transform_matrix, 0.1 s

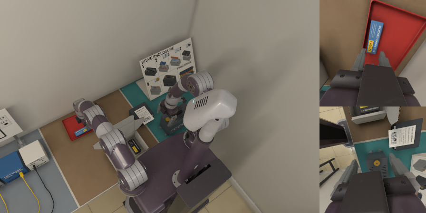R 295 -179 1007, 0 17 -99, 100 1 1, 94. L 580 191 854, 0 0 -100, 100 -1 0, 41. Base. Camera -216 364 2284, 39 -37 -84, -59 -81 9
right matrix: -0.008 1.000 0.004 0.295 0.985 0.007 0.172 -0.179 0.172 0.006 -0.985 1.007; gripper: 0.094
left matrix: 0.013 1.000 -0.002 0.580 1.000 -0.013 0.003 0.191 0.002 -0.002 -1.000 0.854; gripper: 0.041
base: 0.000 0.000 0.000

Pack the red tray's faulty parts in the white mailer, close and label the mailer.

right matrix: -0.008 1.000 0.005 0.295 0.985 0.007 0.172 -0.179 0.172 0.007 -0.985 1.007
left matrix: 0.021 1.000 -0.003 0.580 1.000 -0.021 0.002 0.191 0.002 -0.003 -1.000 0.835
